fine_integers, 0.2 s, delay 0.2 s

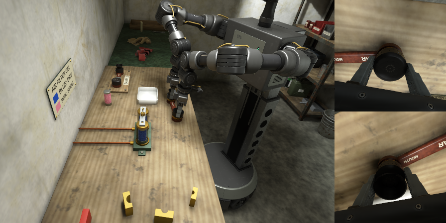R 455 -155 55, 10 -3 -100, 50 86 2, 53. L 500 10 55, 10 -3 -99, 50 86 3, 59. Base. Camera 987 775 707, -39 -71 -59, -90 44 7
45467,-15473,5517,7974,29354,-21,5296,49951,1011,5517,7958,29277,0,5890,0,0,0

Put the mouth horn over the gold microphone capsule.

45697,-15548,5306,7964,29353,-11,4909,50219,912,5301,7952,29270,13,5519,11,0,-2
